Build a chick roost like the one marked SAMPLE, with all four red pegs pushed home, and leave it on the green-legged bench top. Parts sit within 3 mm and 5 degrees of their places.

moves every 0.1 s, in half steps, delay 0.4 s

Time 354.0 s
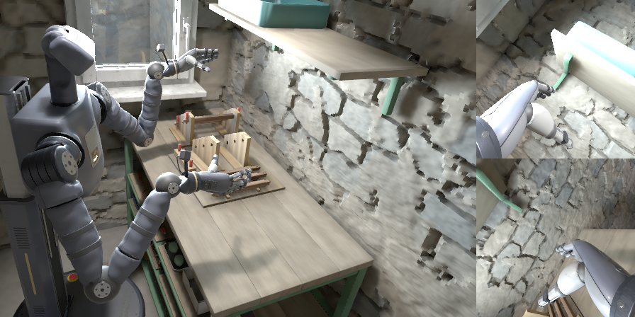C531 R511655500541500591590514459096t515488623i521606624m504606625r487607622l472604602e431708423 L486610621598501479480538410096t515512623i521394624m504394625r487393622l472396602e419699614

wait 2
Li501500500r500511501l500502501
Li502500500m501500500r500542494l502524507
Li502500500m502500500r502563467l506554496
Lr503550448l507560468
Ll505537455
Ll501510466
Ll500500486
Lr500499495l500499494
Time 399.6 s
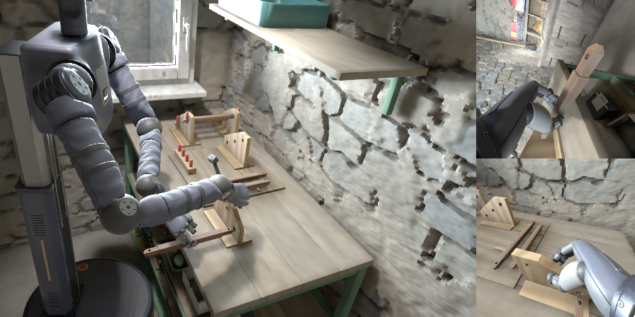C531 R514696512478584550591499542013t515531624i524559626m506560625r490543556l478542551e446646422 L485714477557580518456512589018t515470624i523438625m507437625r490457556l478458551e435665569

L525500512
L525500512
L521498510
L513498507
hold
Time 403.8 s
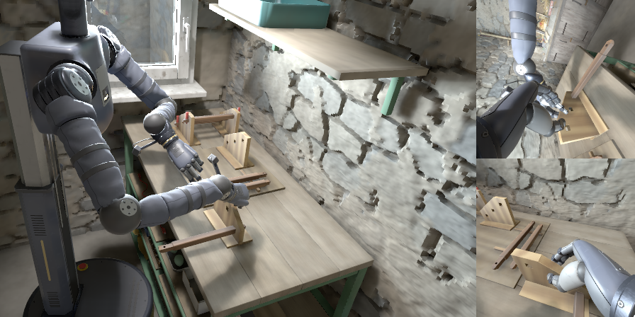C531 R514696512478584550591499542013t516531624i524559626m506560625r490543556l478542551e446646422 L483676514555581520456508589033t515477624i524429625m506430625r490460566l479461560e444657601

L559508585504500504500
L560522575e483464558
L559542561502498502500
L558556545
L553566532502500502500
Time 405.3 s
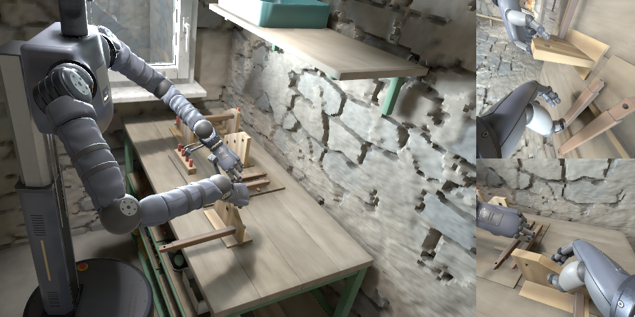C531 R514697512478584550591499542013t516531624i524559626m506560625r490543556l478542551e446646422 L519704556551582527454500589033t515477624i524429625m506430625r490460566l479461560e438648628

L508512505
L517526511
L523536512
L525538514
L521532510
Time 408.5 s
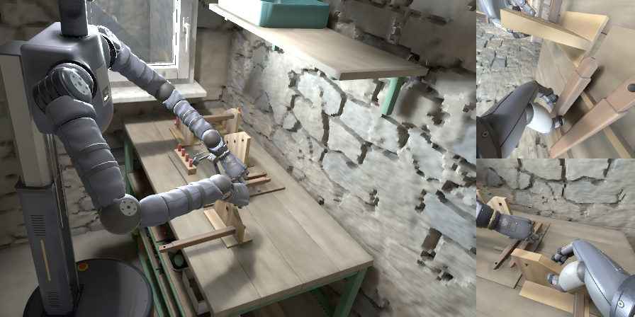C531 R514697512478584550591499542013t516531624i524559626m506560625r490543556l478542551e446646422 L527712560551582526454500589017t515470624i524438625m506437625r491459558l479460553e440649624

hold
hold
hold
L500500500
L498498498
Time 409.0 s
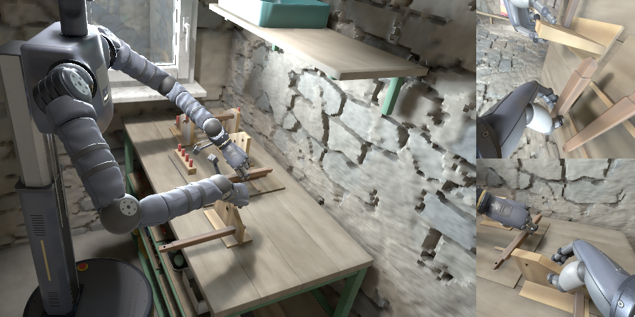C531 R514697512478584550591499542013t515531624i524559626m506560625r490543556l478542551e446646422 L527701560551582526454500589017t515470624i524438625m506437625r490457556l478458551e442643628

L486488495
L471474488
L456460481498498500500
L444448476
L433440471
L427436468
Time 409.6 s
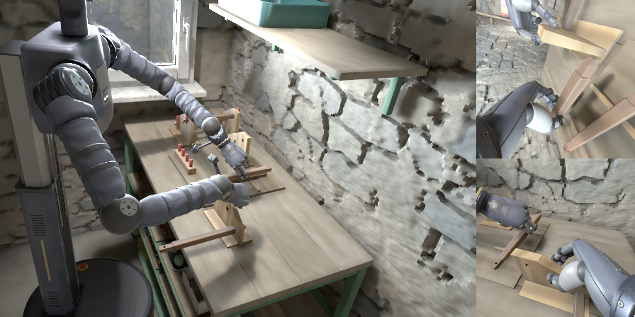C531 R514697512478584550591499542013t516531624i524559626m506560625r490543556l478542551e446646422 L525699559551582526454500589017t515470624i524438625m506437625r490457556l478458551e441643629

L425434466
L427436466500500500500e504494502
L427438464
L427440460498500500500t502487496
L426450450
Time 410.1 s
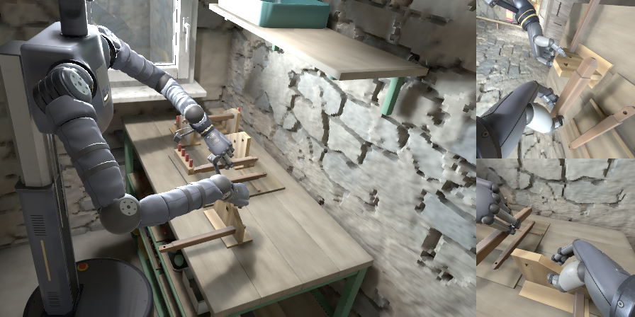C531 R514697512478584550591499542013t516531624i524559626m506560625r490543556l478542551e446646422 L507684552551582526454501589017t515470624i524438625m506437625r490457556l478458551e438643632

L427464440
L430480429
L435496421500500500500
L445514416498500500500
L457530417e507536415
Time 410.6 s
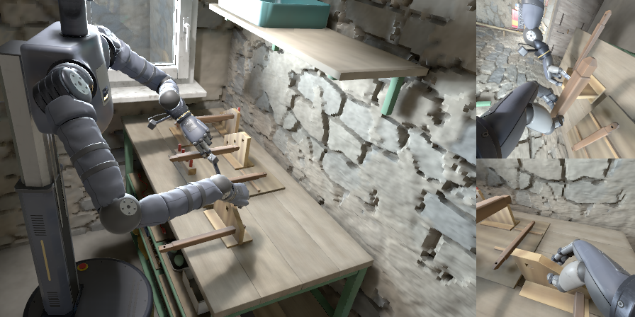C531 R514697513478584550591499542013t515531624i524559626m506560625r490543556l478542551e446646422 L487668540552582525454502589017t515470624i524438625m506437625r490457556l478458551e440644629

L471546420e502530424
L482556423e492528432
L488560425498500500500e487526439
L490562427e485524441
L492564428e483522443
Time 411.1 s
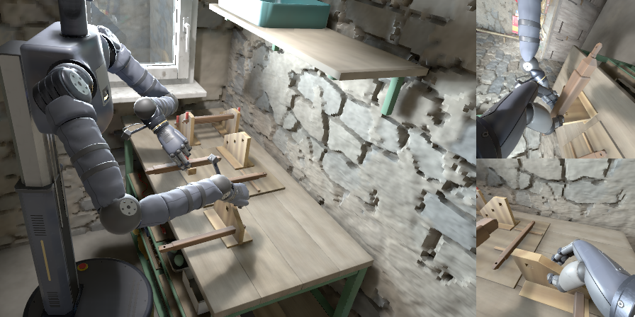C531 R514697512478584550591499542013t516531624i524559626m506560625r490543556l478542551e446646422 L472671518551582524454503589017t516470624i524438625m506437625r490457556l478458551e445655606

L494564430498500498500e482518445
L501564438e484514453
L512562451
L530554475
L544542500
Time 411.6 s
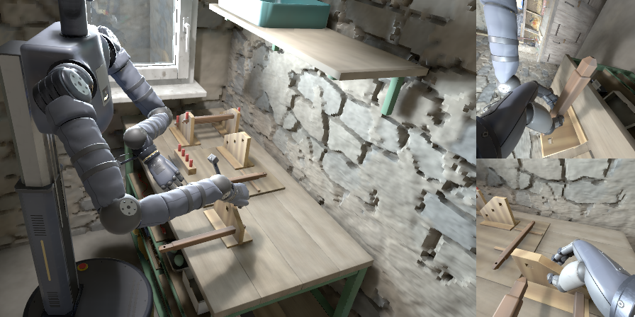C531 R514697512478584550591499542013t516531624i524559626m506560625r490543556l478542551e446646422 L469688498551582524453503588017t516470624i524438625m506437625r490457556l478458551e442662588

L543528515
L534516517
L519508511
L506502504
hold
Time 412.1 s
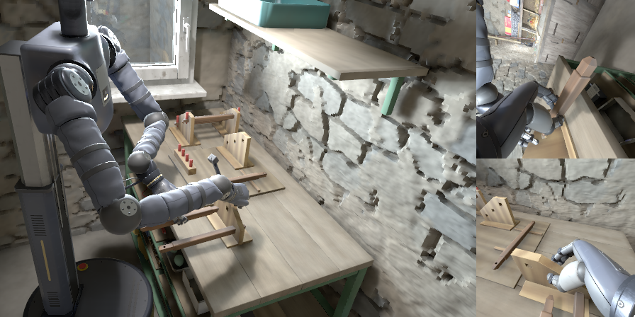C531 R514697512478584550591499542013t516531624i524559626m506560625r490543556l478542551e446646422 L475703490552582524453504588017t516470624i524438625m506437625r490457556l478458551e439664580

hold
L502500502500502502500
L506500502502502504500
L508498503504502504500
L508498503504502502500
L515498507504502502500
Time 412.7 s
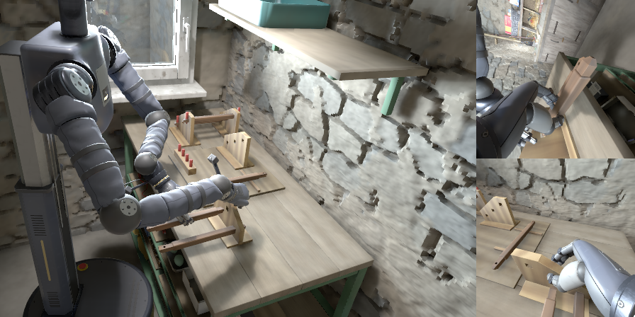C531 R514697512478584550591499542013t516531624i524559626m506560625r490543556l478542551e446646422 L479704492552582523453505588017t516470624i524438625m506437625r490457556l478458551e440663582

L521498510
L523500512
L523500512
L523500512e513490511
L519500511
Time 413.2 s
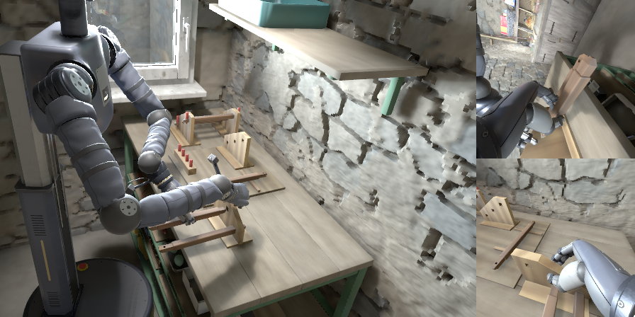C531 R514697512478584550591499542013t516532624i524559626m506560625r490543556l478542551e446646422 L481704493550583525455500589017t516470624i524438625m506437625r490457556l478458551e442662583

L510500505
hold
hold
Lt501490498i499506499m500504499
Lt500497499i500502499m500502499
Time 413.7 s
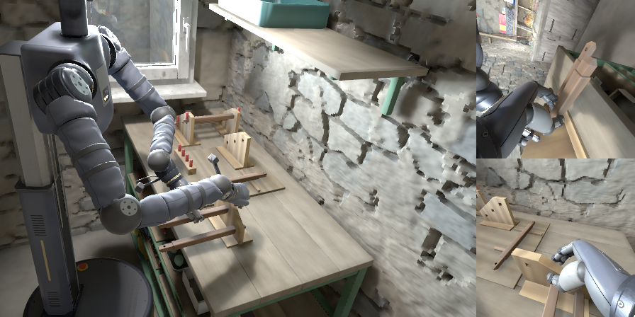C531 R514697513478584550591499542013t516532624i524559626m506560625r490543556l478542551e446646422 L487704496550583525455500589017t516470624i524438625m506437625r490457556l478458551e445659586

Lt500501500i500499500m500499500
Lt500502500i500498500m500498500
L500500500t500503500i500497500m500496500
Lt500504500i500496500m500496500
Lt500504500i500494500m500495500r500502504l500501504
Ll500501503
Lr500502507l501502505
Lt499501500m500499500l500500503
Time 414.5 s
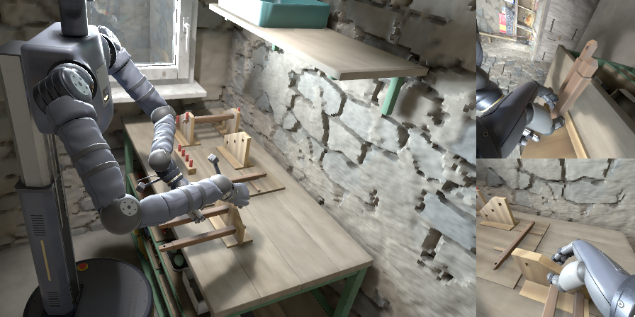C531 R514697513478584550591499542013t516532624i524559626m506560625r490543556l478542551e446646422 L488704496550583525455500589023t516473624i524435625m507435625r490457556l478458551e445659586

Lr500500504l500500503
Lr500500502l500500502
Lr500500502
Lr500500502l500500501
Ll500500501
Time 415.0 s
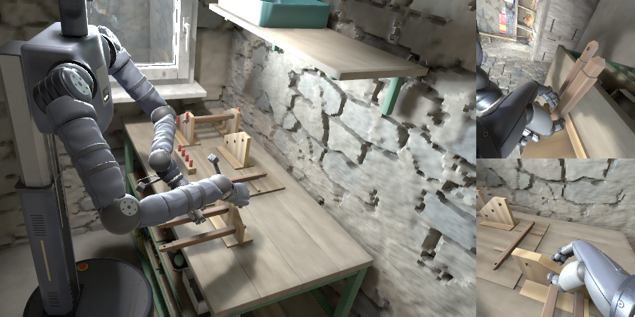C531 R514696513478584550591499542013t516532624i524559626m506560625r490543556l478542551e446646422 L488704496550583525455500589032t515476624i524429625m507430625r490460563l478460556e445659586

hold
hold
hold
L498498500l501501501
L492486497
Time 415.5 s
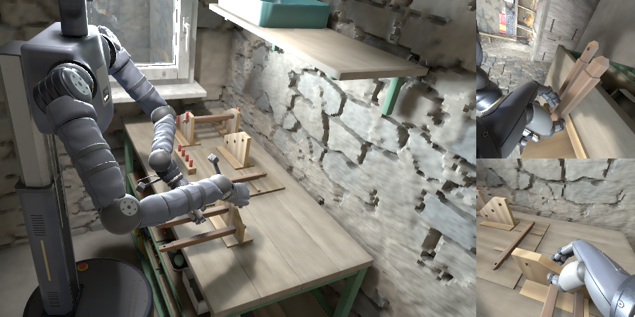C531 R514696513478584550591499542013t516532624i524559626m506560625r490543556l478542551e446646422 L488704496550583525455500589032t515477624i524429625m507430625r490459566l478460558e445659586

L483472491
L475460488
L471456494
L472466530
L476482570e496496569
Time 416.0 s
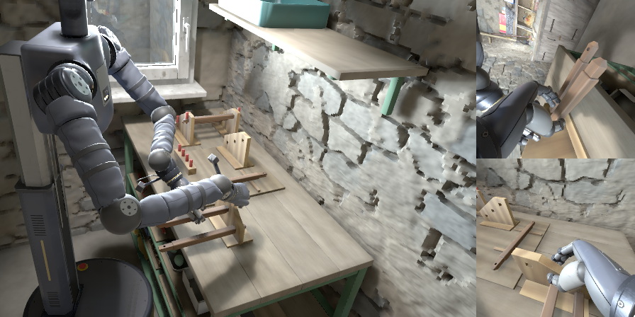C531 R514696513478584550591499542013t516532624i524559626m506560625r490543556l478542551e446646422 L487703496550583525455500589032t515477624i524429625m507430625r490459566l479461560e445659586

L480494594e489494591
L482498600e482492596
L484500600e476488598
L490500599e472480599
L502502598502498498500e472470597
